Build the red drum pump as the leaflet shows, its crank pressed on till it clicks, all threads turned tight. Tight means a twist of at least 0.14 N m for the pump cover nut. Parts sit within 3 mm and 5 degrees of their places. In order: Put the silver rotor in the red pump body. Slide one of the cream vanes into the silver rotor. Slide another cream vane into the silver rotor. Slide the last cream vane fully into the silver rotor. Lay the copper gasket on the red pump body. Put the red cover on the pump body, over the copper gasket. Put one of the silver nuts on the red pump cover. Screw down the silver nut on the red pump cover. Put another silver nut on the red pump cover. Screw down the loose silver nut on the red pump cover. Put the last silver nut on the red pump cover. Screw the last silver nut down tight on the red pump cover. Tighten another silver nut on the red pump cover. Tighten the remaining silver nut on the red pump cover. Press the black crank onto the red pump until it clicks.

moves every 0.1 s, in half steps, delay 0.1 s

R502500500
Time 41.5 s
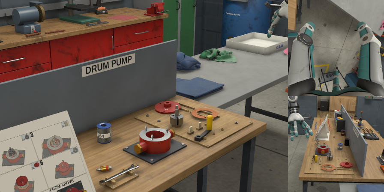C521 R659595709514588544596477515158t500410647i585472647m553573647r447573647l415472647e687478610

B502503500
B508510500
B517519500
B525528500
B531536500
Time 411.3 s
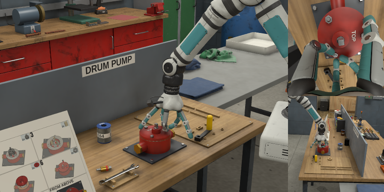C521 R522675623491599492530511595019t500481634i599468640m511513633r491513632l402468640e589538594

Ri511496491r499500501l489496492
Ri508497493l492497493
Ri506498495l496499496
R502498500500494500500l497499497
R502496498500458500500l498499498
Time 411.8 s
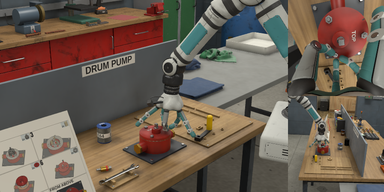C521 R522675623491599492530511595018t500483633i612464630m510514633r490514633l392465633e589538594

R500496496500422500500l498499498
R500496498500408500500l496499496
R500496500500404500500
R500498500500404500500l496499496
R500498500500412500500
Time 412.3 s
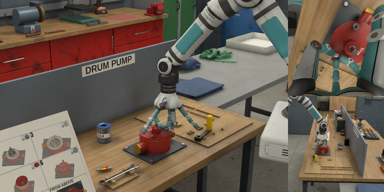C521 R522674622499599488456510589018t500483633i613463629m510514633r490514633l391465633e586540595

R502498500500446500500
hold
hold
hold
R502502498t500504500m498496500r502497500
Rt500505500m497495500r503496500
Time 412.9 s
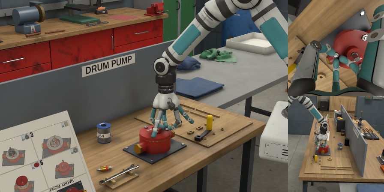C521 R522674622503599488429511570018t500483633i613463629m510515633r490514633l391465633e585541595

Rt500505500r503495500
R502500500t500505499m498494499r503495499
Rm497494499r503495499
Rt500501499m497494499r501500499
Rt500506496m498495496r504495496
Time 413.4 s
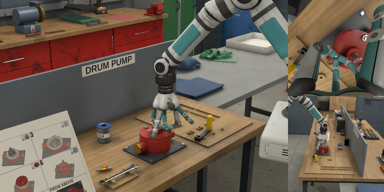C521 R521675622503599488430511570008t500487634i613463629m506510634r493509634l391465633e584541595

Rt500515487i495502504m492488488r509488488l499500499
R504500498t500523477i494502505m488482479r514482480l502501501
Rt500525473i494502505m487480476r515480476l504501504
R504500496498502500500t500526473i494502505m486480476l505501504
Ri494502505l504501503
R504500494500504500500t500525473i494502504r515479476
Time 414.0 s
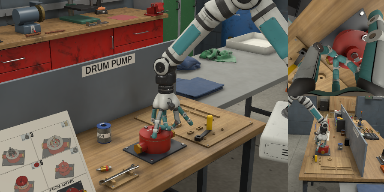C521 R522675622503599488430511571008t500488634i605466635m506510634r493510634l396466637e585541595

R504500494500508500500i494502504m486479475l503501502
R504500494500518500500i494502504
R502500494500528500500i493502504
R502500494500534500500i493502504l502501501
R502500494500536500500i493502504l503501502
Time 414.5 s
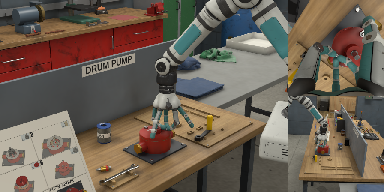C521 R522674622501599488442511581008t500488634i596469642m506510634r493510634l400467640e585541595

R502500494500536500500i494502503l503501502
R500500494500536500500l504501502
R500500494500536500500
R500500494500536500500
R500500494500536500500m483480474r512477476l503501501
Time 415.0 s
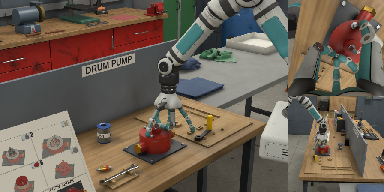C521 R522674622497599488472510595008t500489634i590471645m508509634r495511634l406469643e587540595

R498500494498536500500
R498500494498536500500m481481474l503501502
R498500494500538500500l503501501
R498500494500538500500
R498500494500536500500
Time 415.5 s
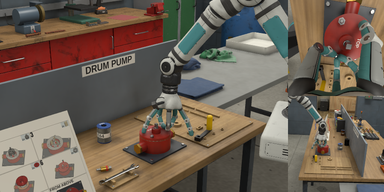C521 R522674622494599490505511599008t500489634i589471645m509509634r495512634l410470645e588539594

R498500494500536500500r511475475
R498500494500534502500
R498502496500522502500t501524473m480482473r510474475
hold
hold
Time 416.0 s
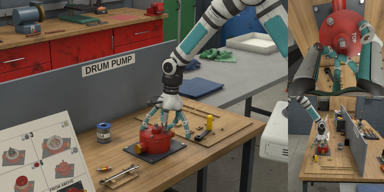C521 R521674622491599492529511595009t500489634i589471645m510508634r496513634l411471645e589538594

Rt501520480m485485481r510480482
Rt500508494m493495494r503492495
Rt500499500m500501500r500499500
Rr499500500
Rt500498500m501501500r500501500
R500500496t500498500r500501499
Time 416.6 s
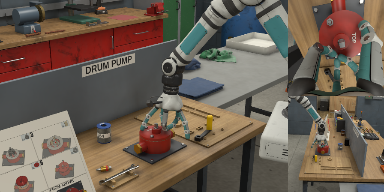C521 R521675622491599492530511595010t500488634i589471645m510509634r495514634l411471645e589538594

Rt500496500i502500499m503503500r499502499l498500499
Rt500495500i509497495m503506499r496502499l491497496
Rt500496500i513496492m501505499r495501499l487496493
Rt500498499i513496492m499503499r495500499l487496492
Rt500500499i512496492r497498499l487496491
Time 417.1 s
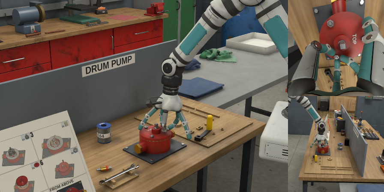C521 R521675621491599492530511595020t500483634i598468640m512514634r491517633l401468640e588538593

Ri509497494r499498500l489496491
Ri507497494m499499499l492497493
Ri506498495r501499500l496499496
Rr501499500l498499498
R502498502500494500500l498499498
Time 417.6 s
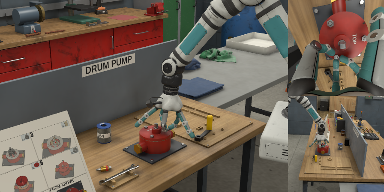C521 R521675621491599492530511595019t500483633i611464631m511514633r490515633l391465633e589538593

R504498504500460500500
R506496504500422500500l496499496
R504496504500406500500
R502496502500406500500
R502498500500406500500l498499498
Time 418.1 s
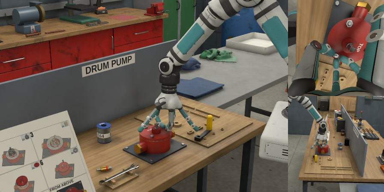C521 R522674622497599488473510596018t500483633i613463629m510514633r490514633l392465633e587540595

R502500500500412500500
R502500500500446500500
R502498502500482500500
R502498500l496499496
hold
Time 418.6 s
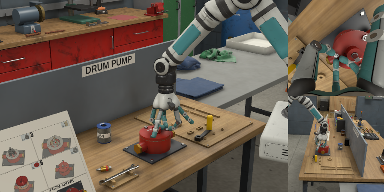C521 R522674622503599488429511570018t500483633i613463629m509514633r490514633l392465633e585541595

Rm501499500
hold
Rt500504500m499497500r502497500l495499496
R502500500t500505500m498495500r503496500
R502502498t500505500r503496500
Rt500506500m498495500r503496500l497499497
Rt500505500m498495500r503496500
Rt500500499m498495499r500500499
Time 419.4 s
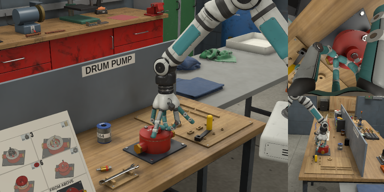C521 R522675622503599488430511570009t500488633i613463629m507511633r492510633l389464631e584541595

Rt500506495m498495495r503495495
R502502500500498500500t500508493i497501503m497493494r505493494l501500500
Ri496501504m497494495r505494495l501500501
R504500498m497494495l501500501
R504500498500500500500
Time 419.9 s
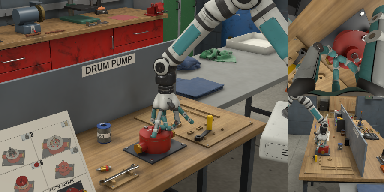C521 R522675622503599488429511570008t500488634i611464631m506511633r492510633l392465633e584542595

R504500496500502500500t500509493m496493494r505493494l501500500
R504500494500504500500
R504500494500504500500t500510492i499501501m496492493r506492493
R504500494500512500500t500511492m495491493r506491493l504501503
R502500494500524500500
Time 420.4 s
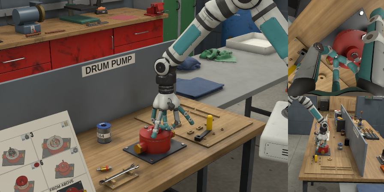C521 R522675622503599488431510572009t500489634i609465633m506511633r492511633l393465634e585541595

R502500494498532500500t500511491i499500501m494490492r506490492
R502500496498534500500t500511490m494490491r506489491l503501502
R502500496500534500500
R500500496500536500500t500512489i499500501m492490490r506487490l502501502
R500500496500536500500
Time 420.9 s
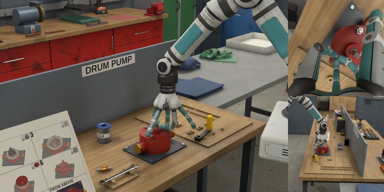C521 R522675622499599488454510588009t500489634i607465634m508510633r494512633l398466637e586540595

R500500496500536500500t500513488i499500501r506485488l502501501
R500500496500536500500
R500500496498536500500t500514487m490491489r506483487l501500500
R500500496498536500500i499501501m489491489r505482487l501500500
R500500496500536500500
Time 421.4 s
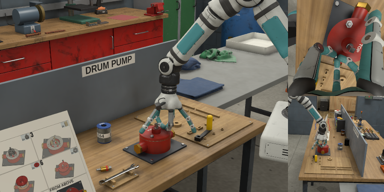C521 R521675622495599488485511598009t500489634i606465635m508509633r494513633l400467639e587540595

R500500496500536500500t500515486m488491489r505481486l501501501
R502500494500536500500
R502500494500536500500t500516485i499500501m487492488r505479484l501501501
R502500496500536500500
R502500496498528500500t501517484m485492487r505477483l502500501
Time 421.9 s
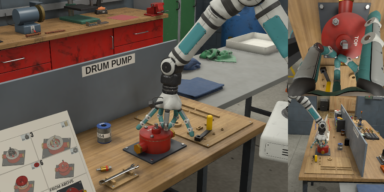C521 R521674622492599491518510598009t500489634i605466636m509508633r495514634l401468640e588539594

hold
R502500496500504500500t501518483i499500501r504475482l502500501
Rt501519482m484492487r504475481l502501501
hold
Rt501510492m493495494r505486491
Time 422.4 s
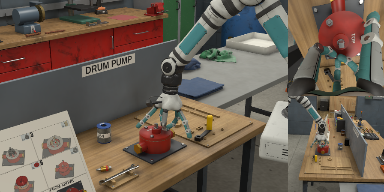C521 R521674622491599492529510595009t500489634i604466637m509507633r495515634l403468641e588538594

Rt500499500i501500499m500500499r500499500l499499499
Rm500501500r500501500
Rm501501500r499501500
Rt500498500i503499498m501501500l499500500
Rt500498500m501501500r498500500
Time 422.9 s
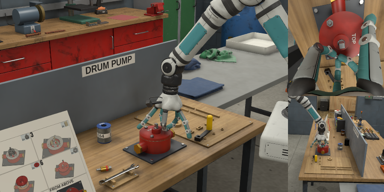C521 R521675621491599492530511595012t500489634i601467639m510508633r495517634l403468640e588538594

Rt500494500m502504500r496503500l499500500
Ri505498496m501505500r494502499l492498495
Rt500496499i507497494m500504499r494500498l490497493
Rt500499499i507497493r497497499l489497492
Ri504499496m499501500r500496500l492497493
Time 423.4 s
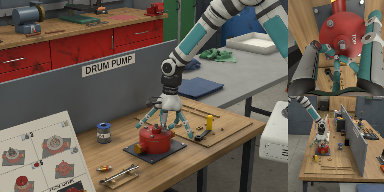C521 R521675621491599492530511595021t500483633i607465634m511513633r489518632l395466636e588538594

Ri504499496m499501500l494498495
Ri503500498
Ri505498495
Ri504499496
R504490500502500500500t500499500i503499497m501501500r499500500
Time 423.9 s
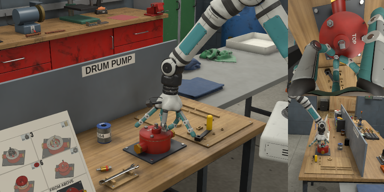C521 R521675621491599492530511595018t500483633i610464632m510514633r490514633l388463629e588538594

R504478502506500500500
R504470502510500498500
R504474502512500498500
R504484500508502498500
hold
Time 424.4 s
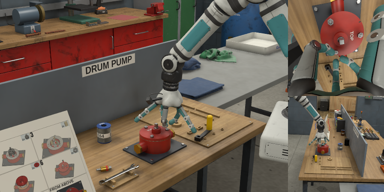C521 R521669622492600499530503595020t500482633i613463629m511515633r489514633l388463630e591536591

R502496502
hold
hold
R496480492504460498500t500501500m499499500r501499500
R488464484508422496500
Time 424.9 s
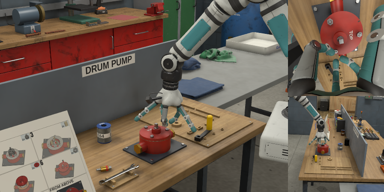C521 R521668622493600500527502596020t500482633i613463629m511515633r489514633l388463630e592535590

R484466480510408496500
R482478480510406496500
R482486480508404494500
R482490480508404492500
R482494480506404492500
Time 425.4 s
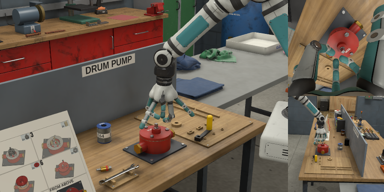C521 R516662616497600504442495581018t500483633i613463629m510514633r490513633l388463630e592534586

R484498480506404490500
R484502480504404490500
R484506480504404490500
R482510482504404488500
R484514482502406488500
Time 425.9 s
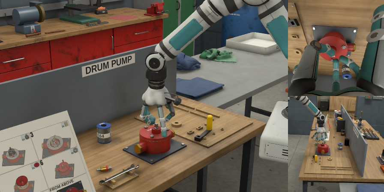C521 R511663611501600508400501502018t500483633i613463629m510514633r490513633l388463630e587537584

R486520482500416490500
R490524486502430490500
R492522490502452492500
R496516494500472496500
R500506498500486500500
